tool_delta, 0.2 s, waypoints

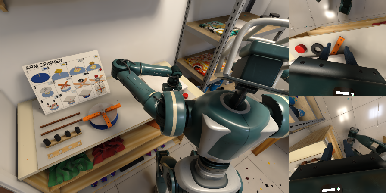R 594 582 724, 0 100 -1, 39 -1 -92, 34. L 195 691 673, 1 100 0, -99 1 -15, 42. Base. Camera 771, 4 71 70, 100 -5 0

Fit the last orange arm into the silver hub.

R500500500 L508508516500500527500 B500500500
